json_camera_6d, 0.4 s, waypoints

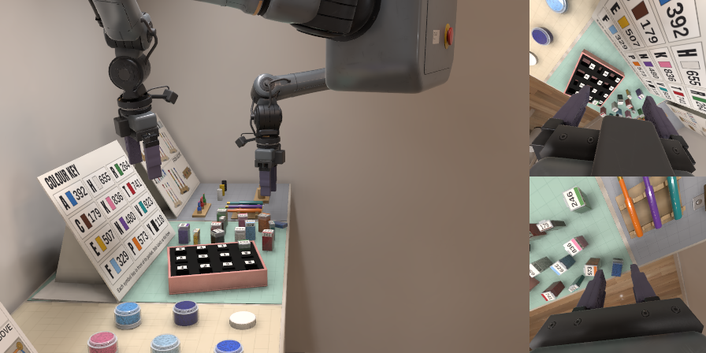R 11 37 1643, 1 97 24, 30 -23 92, 44. L -258 -25 1240, 5 91 42, -56 -32 77, 94. Base. Camera 533, -1 -97 -24
{"right": {"position": [0.011, 0.037, 1.643], "rotation": [-0.952, -0.059, 0.299, 0.304, -0.228, 0.925], "gripper": 0.044}, "left": {"position": [-0.258, -0.025, 1.240], "rotation": [-0.830, 0.274, -0.487, -0.556, -0.322, 0.767], "gripper": 0.094}, "base": [0.000, 0.000, 0.000]}

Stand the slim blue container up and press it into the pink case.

{"right": {"position": [0.019, 0.074, 1.649], "rotation": [-0.800, 0.276, 0.532, 0.490, -0.212, 0.846], "gripper": 0.044}, "left": {"position": [-0.258, -0.025, 1.240], "rotation": [-0.829, 0.275, -0.486, -0.556, -0.322, 0.766], "gripper": 0.094}, "base": [0.000, 0.000, 0.000]}
